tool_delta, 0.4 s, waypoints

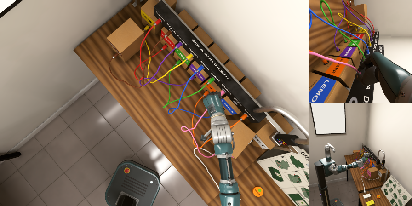R 295 1060 118, 53 70 47, -66 0 75, 0, tips 16 35 124, 16 54 125, 6 44 69, -10 40 61, -21 40 55. Base. Camera 1338, 1 100 9, 100 -1 0

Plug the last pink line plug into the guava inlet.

R493499508500500500500t501514496i502488495m500501495r500501497l500502496
